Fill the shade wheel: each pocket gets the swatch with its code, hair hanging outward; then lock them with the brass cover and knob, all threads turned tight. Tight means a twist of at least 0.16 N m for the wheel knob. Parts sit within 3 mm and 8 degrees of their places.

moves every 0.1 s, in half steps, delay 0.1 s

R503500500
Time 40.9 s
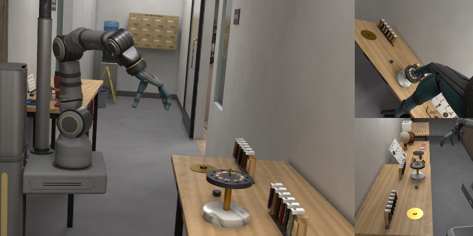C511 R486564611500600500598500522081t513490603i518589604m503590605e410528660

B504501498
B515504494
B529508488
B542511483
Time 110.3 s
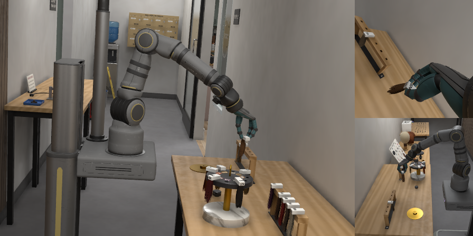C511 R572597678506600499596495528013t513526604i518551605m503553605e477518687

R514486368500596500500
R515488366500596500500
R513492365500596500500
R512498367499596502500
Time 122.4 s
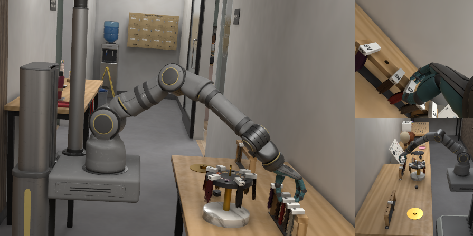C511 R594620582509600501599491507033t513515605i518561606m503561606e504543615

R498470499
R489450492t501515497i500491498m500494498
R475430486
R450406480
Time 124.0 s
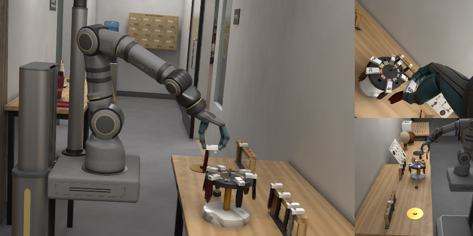C511 R533589593505600499600495504031t513516605i518560605m503560605e440518620

R512596581
R525584551
R524566525
R514540508
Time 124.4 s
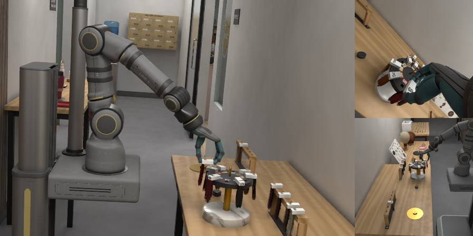C511 R534602606503600499600497503031t513516605i518560605m503560605e441517620

hold
hold
hold
hold
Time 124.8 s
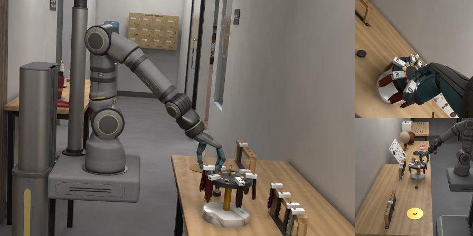C511 R535607607503600499600497503031t513516605i518560605m503560605e446517619

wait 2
R503504500500500503500
R504506501502500504500
R506510502
R504510501
R503514500
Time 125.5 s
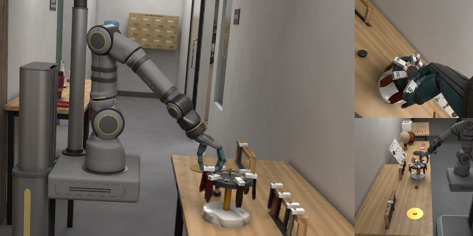C511 R536609607501600500600499503031t513516605i518560605m503560605e447517619

R501514498
R501514498
R501510498
hold
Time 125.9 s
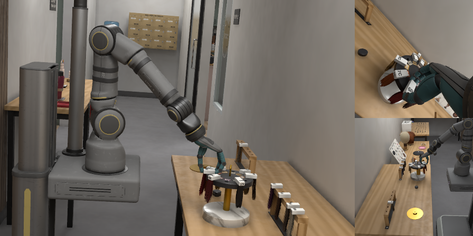C511 R536611607501600500600499503031t513516605i518560605m503560605e449517619

hold
hold
R502502501
hold
hold
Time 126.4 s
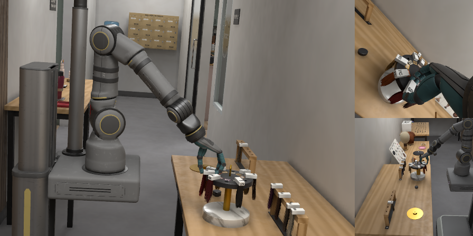C511 R536611607501600500600499503031t513516605i518560605m503560605e450517619

R501500498
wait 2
Rt501511498i500494499m500496500
Rt500504500i500498500m500499500
Rt500499500i500501500m500501500
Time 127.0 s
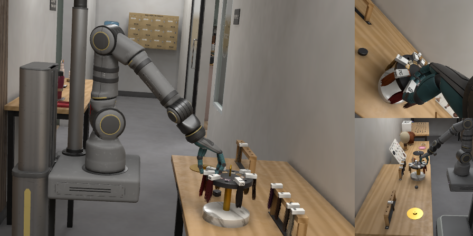C511 R536611607501600500600499503031t513516605i518560605m503560605e450517619

Rt500499500i500501500
Rt500498500i500502500m500502500
Rt500498500i500502500m500502500
Rt500495500i500506500m500506500
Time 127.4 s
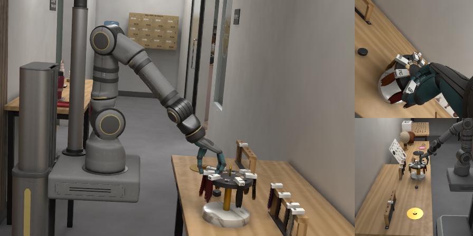C511 R536611607501600500600499503035t513514605i518562606m503562606e450517619

Ri500506500m500506500
hold
Rt500499500
hold
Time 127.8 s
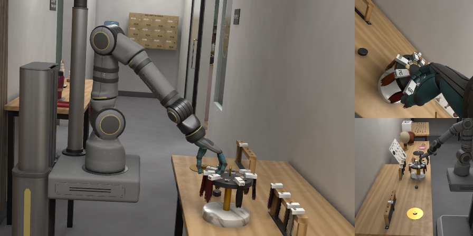C511 R536611607501600500600499503046t512510605i518568606m503568606e450517619

R502490501502498501500
R503474500502500501500
R506450495500504500500
R514430488500512500500
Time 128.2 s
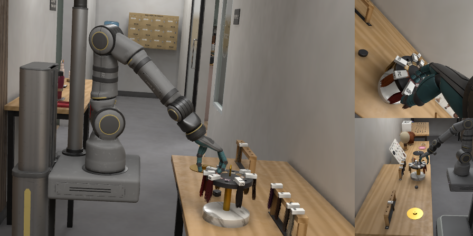C511 R536609607501600500600499503046t512510605i518568606m503569606e449517619

R540412477501532498500
R570404467501554498500
R600418463501572498500
R622444464502582497500
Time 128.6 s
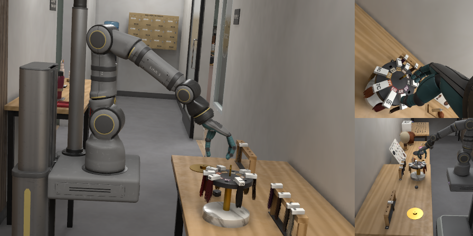C511 R543595603501600500599499483046t512510605i518568606m503569606e446517623

R635474466504588495500
R641498468502590494500
R640522470499592492500
R636544474497592490500
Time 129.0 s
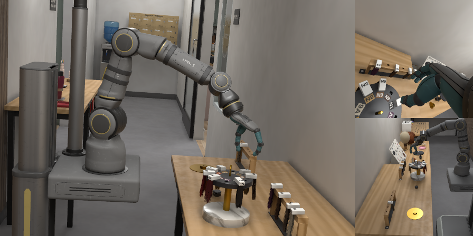C511 R565590597502600501578499438046t512510605i518568606m503569606e465518622

R627566477496592492500
R613582482498590493500
R588596489496582495500
R564600495496572495500
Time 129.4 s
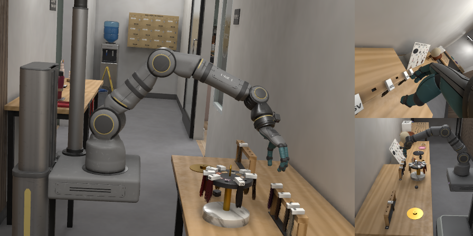C511 R586600592505600498536496407046t512510605i518568606m503569606e493531621

R534590501497550498500
R515568504497528498500
R503542502498512499500
hold
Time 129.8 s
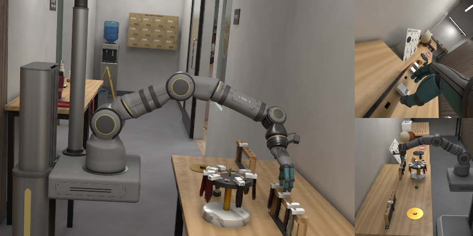C511 R592615592505600495508494401046t512510605i518568606m503569606e508549624

hold
hold
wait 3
R499500502t500505500i500495500m500494500
R500502503
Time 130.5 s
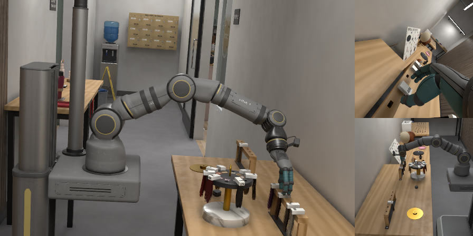C511 R592616592506600494507494400046t512510605i518568606m503569606e509550625

Ri500495500m500494500
R500504500t500505500i500494500m500494500
R500510500t500505500i500494500m500494500
R498518499t500505500i500494500m500494500
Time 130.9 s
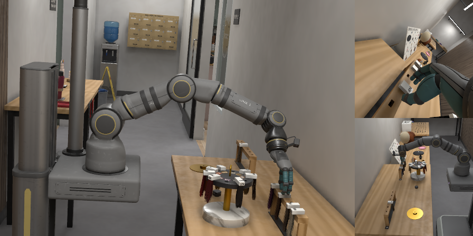C511 R592617592506600494507494400035t513515605i518562606m503562606e509550625

R500518500t500505500i500494500m500494500
R500514500t500506500i500494500m500494500
Rt500506500i500494500m500494500
Rt500506500i500494500m500494500
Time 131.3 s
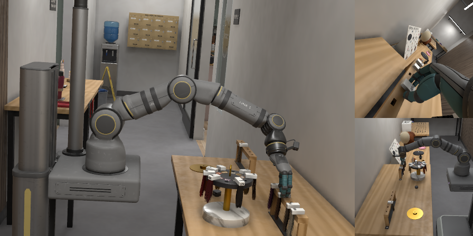C511 R592619592506600494507494400021t513521605i518555606m503554606e510551625

Rt500506499i500499499m500499499
Rt500502499i500497499m500498499
Rt500507498i499494498m500496498
Rt501511497i499490497m500494498
R500498500t501515495i499488496m500493497
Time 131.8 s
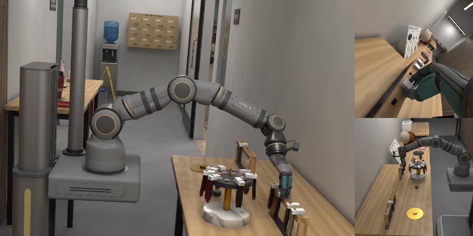C511 R592620592506600494507494400014t513525605i518552606m503552606e510551625

R500494500
R500484500t501514496
R498472499500498500500
R496458495500486500500m501494498
